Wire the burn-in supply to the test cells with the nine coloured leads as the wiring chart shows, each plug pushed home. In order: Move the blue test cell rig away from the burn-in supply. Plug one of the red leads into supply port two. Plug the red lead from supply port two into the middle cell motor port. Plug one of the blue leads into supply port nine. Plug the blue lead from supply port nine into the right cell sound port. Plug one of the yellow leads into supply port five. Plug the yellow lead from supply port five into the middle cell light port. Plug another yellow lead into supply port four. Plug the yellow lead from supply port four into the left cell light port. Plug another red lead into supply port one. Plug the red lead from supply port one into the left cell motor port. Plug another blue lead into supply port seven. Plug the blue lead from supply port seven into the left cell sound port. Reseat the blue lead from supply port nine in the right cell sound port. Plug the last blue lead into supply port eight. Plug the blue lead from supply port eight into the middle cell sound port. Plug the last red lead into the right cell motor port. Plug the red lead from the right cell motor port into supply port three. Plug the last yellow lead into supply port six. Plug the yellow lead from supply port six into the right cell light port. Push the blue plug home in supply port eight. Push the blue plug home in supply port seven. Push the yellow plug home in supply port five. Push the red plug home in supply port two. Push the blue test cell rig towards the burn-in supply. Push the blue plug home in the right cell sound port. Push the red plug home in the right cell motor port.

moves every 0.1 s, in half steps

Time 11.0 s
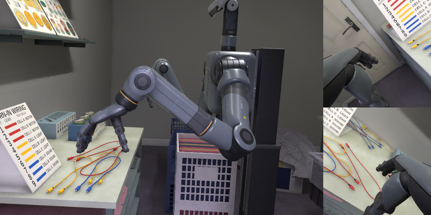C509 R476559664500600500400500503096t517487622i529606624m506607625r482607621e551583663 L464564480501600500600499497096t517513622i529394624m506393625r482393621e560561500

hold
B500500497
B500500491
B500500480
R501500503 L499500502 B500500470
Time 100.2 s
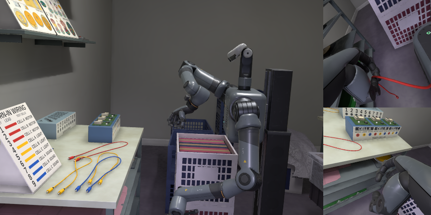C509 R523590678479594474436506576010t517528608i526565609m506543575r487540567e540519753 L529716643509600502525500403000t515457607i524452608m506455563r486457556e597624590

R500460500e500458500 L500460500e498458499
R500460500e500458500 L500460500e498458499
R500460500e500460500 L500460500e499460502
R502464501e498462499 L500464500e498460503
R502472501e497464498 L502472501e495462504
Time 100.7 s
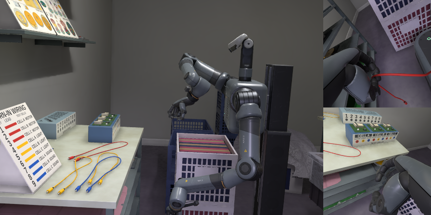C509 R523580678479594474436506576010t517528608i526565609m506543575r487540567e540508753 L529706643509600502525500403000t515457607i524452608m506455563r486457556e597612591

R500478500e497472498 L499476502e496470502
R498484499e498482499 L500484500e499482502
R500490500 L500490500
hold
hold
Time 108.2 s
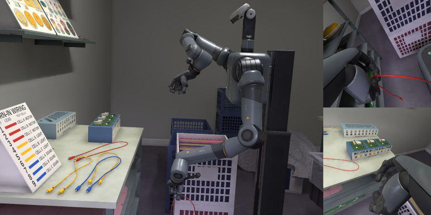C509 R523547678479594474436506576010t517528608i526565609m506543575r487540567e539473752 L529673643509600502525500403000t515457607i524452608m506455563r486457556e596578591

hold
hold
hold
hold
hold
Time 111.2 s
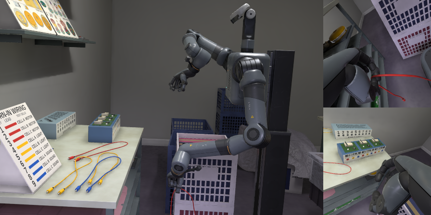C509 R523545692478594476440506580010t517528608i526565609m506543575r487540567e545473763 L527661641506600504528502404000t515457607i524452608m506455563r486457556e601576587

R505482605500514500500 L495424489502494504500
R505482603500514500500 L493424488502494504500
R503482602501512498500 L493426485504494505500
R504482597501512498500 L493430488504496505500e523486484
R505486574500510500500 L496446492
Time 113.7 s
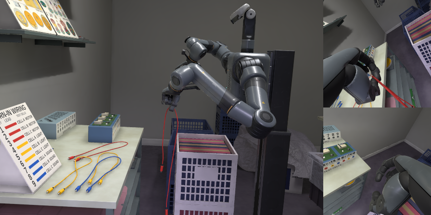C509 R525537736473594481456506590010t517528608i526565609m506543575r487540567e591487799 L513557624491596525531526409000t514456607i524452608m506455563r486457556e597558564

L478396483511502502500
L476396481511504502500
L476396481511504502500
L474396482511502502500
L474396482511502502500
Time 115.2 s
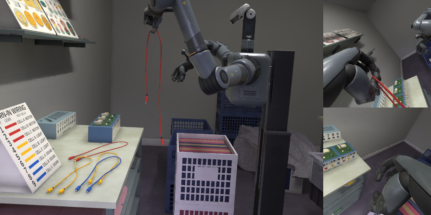C509 R525537736473594481456506590010t517528608i526565609m506543575r487540567e591487799 L490473611487584553520555419000t514456607i524453608m506455563r486457556e550519562

L489462495
L497486498
hold
hold
hold
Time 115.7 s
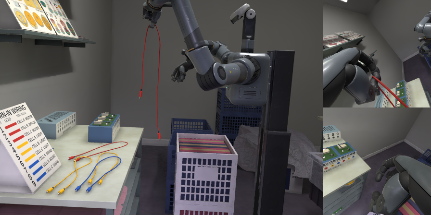C509 R525537736473594481456506590010t517528608i526565609m506543575r487540567e591487799 L489470610487583554520556419000t514456607i524453608m506455563r486457556e547516563

L499500502502500501500
hold
L500500500
hold
hold
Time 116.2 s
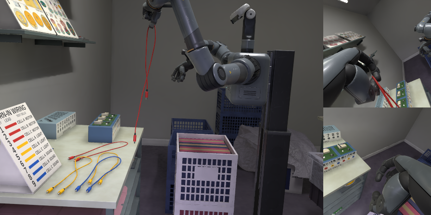C509 R525537736473594481456506590010t517528608i526565609m506543575r487540567e591487799 L489470610487583555520556420000t514456607i524453608m506455563r486457556e547516563

hold
hold
hold
hold
hold
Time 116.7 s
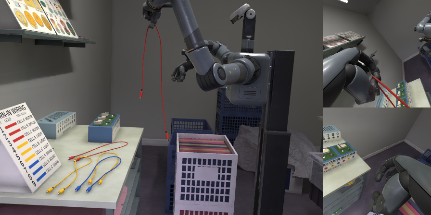C509 R525537736473594481456506590010t517528608i526565609m506543575r487540567e591487799 L489470610487583555520556420000t514456607i524453608m506455563r486457556e547516563

hold
hold
hold
B500500505
B500500519
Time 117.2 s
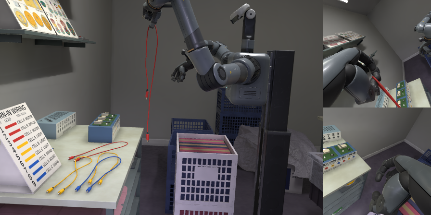C509 R524537735474594480456506589010t517528608i526565609m506543575r487540567e591487799 L489470610486583555520556420000t514456607i524453608m506455563r486457556e548516563

L501500498 B500500538
R501500496 L502500494 B500500553
R500498493 B500500559
B500500555
R500500500 L503500499 B499500544
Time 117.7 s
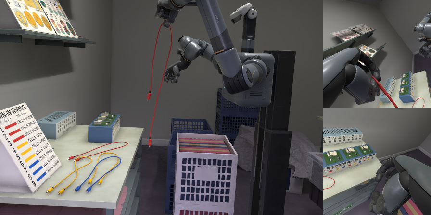C509 R514537715478594476439506579010t517528608i526565609m506543575r487540567e568487792 L504470585476582551535557426000t514456607i524453608m506455563r486457556e569516552

L501498506 B499500526
B501500509
R501500506 L497498508 B509500499
L495502504498500499500 B520500497
B533500495
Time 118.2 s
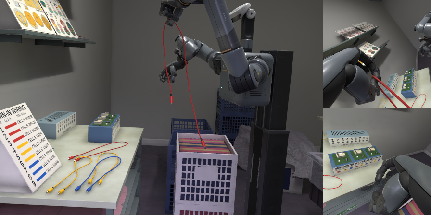C509 R508537710478594475436506576010t517528608i526565609m506543575r487540567e557487788 L504469580473583549538556427000t514456607i524453608m506455563r486457556e572516549

L486506495 B543499492
B552499492
B559499494
B563499496
B563499497
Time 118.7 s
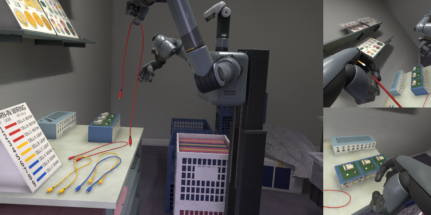C509 R476537706479594475436506577010t517528608i526565609m506543575r487540567e529487784 L471470576474583550538556426000t514456607i524453608m506455563r486457556e543516545

B563499497
R500500500 B559498498
B553498499
B545499501
B534499503
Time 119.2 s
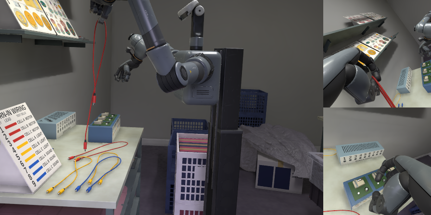C509 R447538703479595475437507577010t517528608i526565609m506543575r487540567e500487780 L441471572475583550538556426000t514456607i524453608m506455563r486457556e512516541

B523499502
B510499501
hold
hold
hold
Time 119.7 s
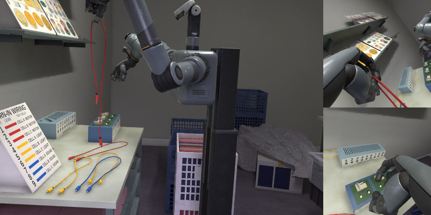C509 R444537702479594475437506577010t517528608i526565609m506543575r487540567e494487779 L439470572474583550538556426000t514456607i524453608m506455563r486457556e506516540

hold
hold
B500500500
hold
hold
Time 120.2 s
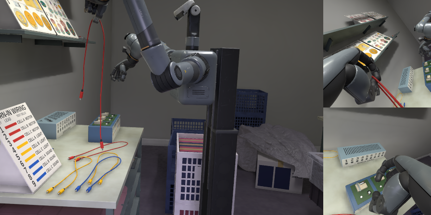C509 R444537702479594475437506577010t517528608i526565609m506543575r487540567e494487779 L438470572475583550538556426000t514456607i524453608m506455563r486457556e506516540

hold
hold
hold
hold
hold
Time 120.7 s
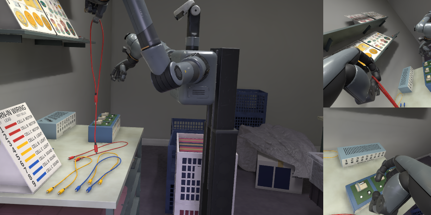C509 R444537702479594475437506577010t517528608i526565609m506543575r487540567e494487779 L438470572475583550538556426000t514456607i524453608m506455563r486457556e506516540

hold
hold
hold
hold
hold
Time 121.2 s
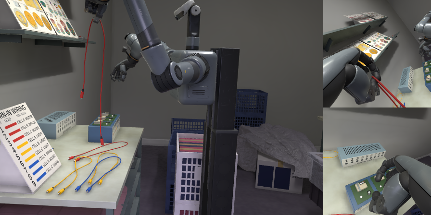C509 R444537702479594475437506577010t517528608i526565609m506543575r487540567e494487779 L438470572475583550538556426000t514456607i524453608m506455563r486457556e506516540

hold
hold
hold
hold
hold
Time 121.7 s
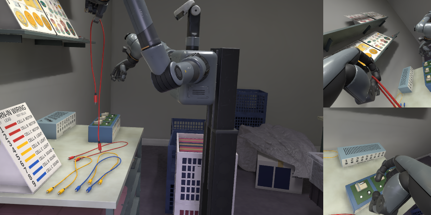C509 R444537702479594475437506577010t517528608i526565609m506543575r487540567e494487779 L438470572474583550538556426000t514456607i524453608m506455563r486457556e506516540

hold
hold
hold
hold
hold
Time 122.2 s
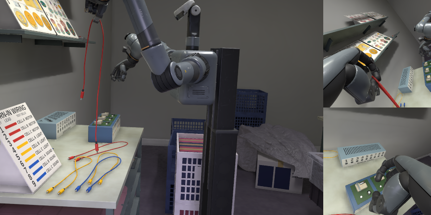C509 R444537702479594475437506577010t517528608i526565609m506543575r487540567e494487779 L438470572474583550538556426000t514456607i524453608m506455563r486457556e506516540

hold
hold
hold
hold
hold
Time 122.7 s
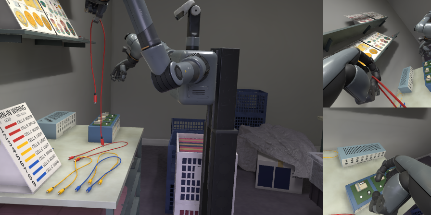C509 R444537702479594475437506577010t517528608i526565609m506543575r487540567e494487779 L438470572474583550538556426000t514456607i524453608m506455563r486457556e506516540

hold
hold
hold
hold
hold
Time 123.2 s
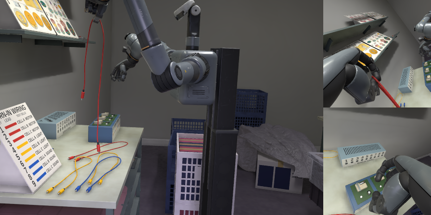C509 R444537702479594475437506577010t517528608i526565609m506543575r487540567e494487779 L438470572474583550538556426000t514456607i524453608m506455563r486457556e506516540

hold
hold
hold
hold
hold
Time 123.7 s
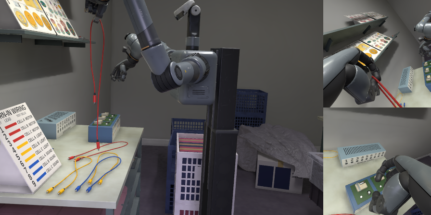C509 R444537702479594475437506577010t517528608i526565609m506543575r487540567e494487779 L438470572474583550538556426000t514456607i524453608m506455563r486457556e506516540

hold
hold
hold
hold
L485502519
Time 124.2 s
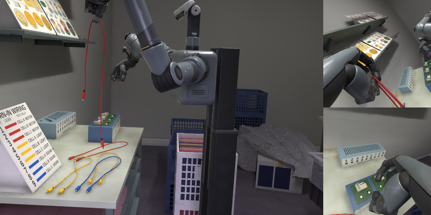C509 R444537702479594475437506577010t517528608i526565609m506543575r487540567e494487779 L438470572474583550538556426000t514456607i524453608m506455563r486457556e506516540

L467506538
L457506548498498499500
L454508549
L456508550500498500500
L457508548
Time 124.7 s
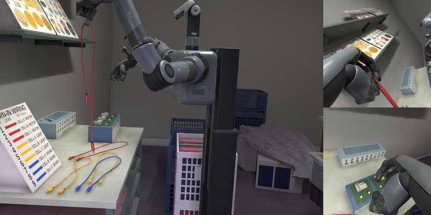C509 R444537702479594475437506577010t517528608i526565609m506543575r487540567e494487779 L426473585475584549539555426000t514456607i524453608m506455563r486457556e500516543

L457506548499498502500
L457506548i499510493
L456508550500496500500
L456508550500496500500
L457506548
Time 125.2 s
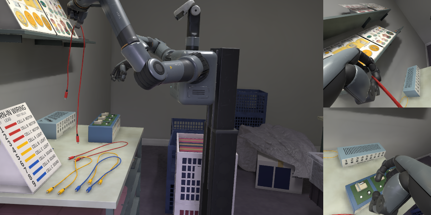C509 R444537702479594475437506577010t517528608i526565609m506543575r487540567e494487779 L414475598474584547541554426000t514456607i524453608m506455563r486457556e492515548

L457508548500498500500
L457508548
L457508548499498502500
L456508550497498501500
L456508547
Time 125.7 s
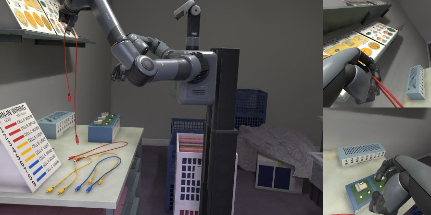C509 R444537702479594475437506577010t517528608i526565609m506543575r487540567e494487779 L402477611474585546542553426000t514456607i524454608m506455563r486457556e483513555

L457506548500496500500
L457508548
L459512549499496502500
L462520549497496501500e481492524
L468524543498496499500
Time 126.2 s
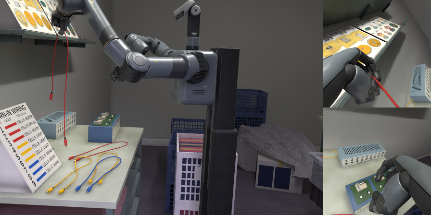C509 R444537702479594475437506577010t517528608i526565609m506543575r487540567e494487779 L390481625474586544545551427000t513456607i524454608m506455563r486457556e476510564

L474528535498494499500
L479530531498494499500
L482534529497494501500
L486536527497492501500
L489538527498492499500
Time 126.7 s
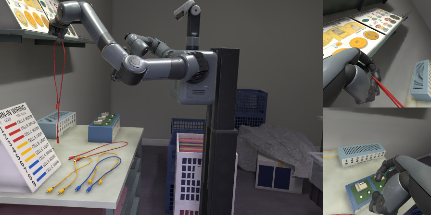C509 R444537702479594475437506577010t517528608i526565609m506543575r487540567e494487779 L385491633472587540550549429000t513456607i524454608m506455563r486457556e474513567

L489540527498494499500
L490540525498496499500
L492544529498496499500
L493550532500496500500
L495554533
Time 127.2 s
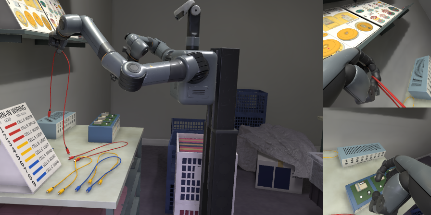C509 R444537702479594475437506577010t517528608i526565609m506543575r487540567e494487779 L382503641471588538553548430000t513456607i524454608m506455563r486457556e474519569

L496556531500498500500
L495556533500498500500
L496556534500498500500
L496556534500498500500
L496558534500498500500
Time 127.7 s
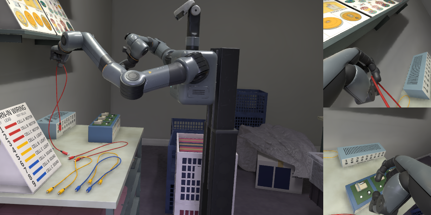C509 R444537702479594475437506577010t517528608i526565609m506543575r487540567e494487779 L381519650471588538554548431000t513456607i524454608m506455563r486457556e474527571

L497556532
L497558532500498500500
L497556532
L498558535500496500500
L499558533
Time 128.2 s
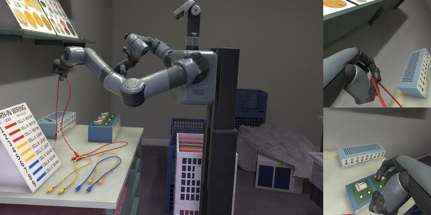C509 R444537702479594475437506577010t517528608i526565609m506543575r487540567e494487779 L380535659470588537556547432000t513456606i524454607m506455563r486457556e475535576

L499558533500496500500e503522514
L499558533
L501560534500498500500
L502564536500496500500t506490495
L505560535499496502500
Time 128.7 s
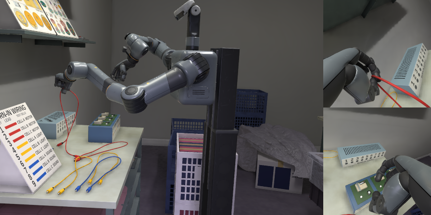C509 R444537702479594475437506577010t517528608i526565609m506543575r487540567e494487779 L380552668469588536558547434000t513455606i524454607m506455563r486457556e476542581

L505562535497496501500
L503560534498496499500
L502562536500496500500
L503560534500496500500t506490495
L503562534498496499500
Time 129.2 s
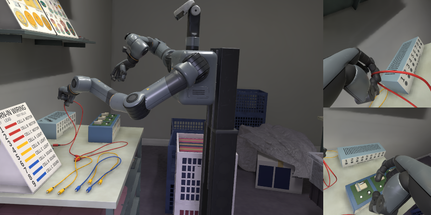C509 R444537702479594475437506577010t517528608i526565609m506543575r487540567e494487779 L381568678469589534561546435000t513455606i524454607m506455563r486457556e478550589

L503562534500496500500
L505562535500496500500
L503560534498496499500
L502560536498494499500
L503562534
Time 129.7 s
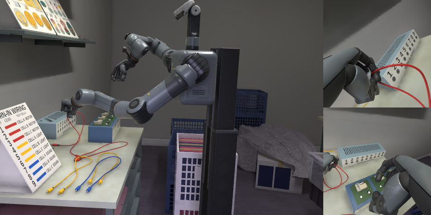C509 R444537702479594475437506577010t517528608i526565609m506543575r487540567e494487779 L382586688469590531564544437000t513455606i524454607m506455563r486457556e481556600

L505560535500496500500
L503562534500496500500
L503562534500496500500
L505560535498496499500e508504549
L503554534498496499500e502496543
